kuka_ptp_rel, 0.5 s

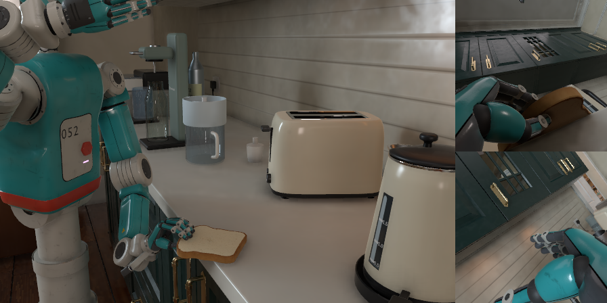R joints 50 62 0 132 -123 47 -59, 331 -155 426, 44 88 17, 87 -46 18, 63, tips 10 -8 81, 14 69 82, 3 70 83, -8 70 80, -19 69 68. L joints 21 4 -74 55 -118 -84 139, 331 -28 10, 98 -17 -3, -4 -2 -100, 6, tips 11 -23 82, 14 -39 83, 3 -39 83, -8 -43 80, -18 -44 72. Torso joints 426. Camera 648 -649 371, -34 90 -26, 94 35 0

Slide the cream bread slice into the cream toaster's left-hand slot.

L: PTP_REL {A1 -2.41, A2 -0.18, A3 7.40, A4 17.94, A5 7.80, A6 0.91, A7 -7.66}
L: GRIP(3.8)
